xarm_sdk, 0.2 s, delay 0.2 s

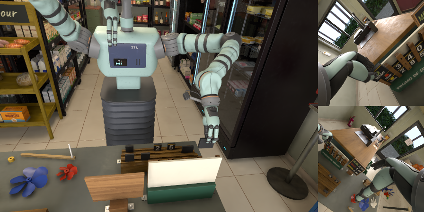R 403 -39 540, 0 0 -100, 100 0 0, 81, tips 13 -10 103, 18 89 104, 3 90 105. L 593 273 254, 13 0 -99, -99 -1 -13, 5, tips 13 -31 104, 18 -48 104, 4 -49 105. Base. Camera 1074 9 701, -83 14 -53, 14 99 5
right.set_servo_cartesian([403.3, -39.0, 540.4, 179.9, 0.1, 90.0])
right.set_gripper_position(850)
right.move_thumb(12.6, -10.3, 103.3)
right.move_index(17.8, 89.0, 104.3)
right.move_middle(3.4, 89.6, 105.3)
left.set_servo_cartesian([593.5, 272.5, 253.9, -172.5, -0.2, -89.3])
left.set_gripper_position(56)
left.move_thumb(13.0, -30.6, 104.0)
left.move_index(18.2, -48.2, 104.5)
left.move_middle(3.6, -48.7, 105.1)
base.move(0.0, 0.0, 0.0)

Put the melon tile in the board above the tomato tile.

right.set_servo_cartesian([404.0, -39.7, 540.1, 180.0, 0.1, 90.0])
left.set_servo_cartesian([623.3, 278.7, 247.5, -172.7, 0.2, -89.3])
left.set_gripper_position(0)
left.move_thumb(13.7, -39.4, 100.9)
left.move_index(17.7, -43.1, 102.6)
left.move_middle(3.6, -46.0, 103.3)
base.move(0.2, 0.0, 0.0)
